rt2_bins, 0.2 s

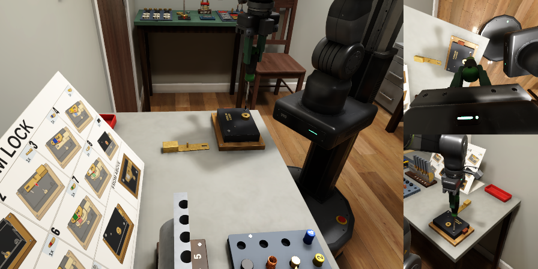R 365 -90 221, 0 0 -100, -99 11 0, 31. Base. Camera 942 434 489, -50 -65 -58, -81 59 3

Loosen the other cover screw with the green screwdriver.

0 129 127 127 128 128 216 205 128 128 128
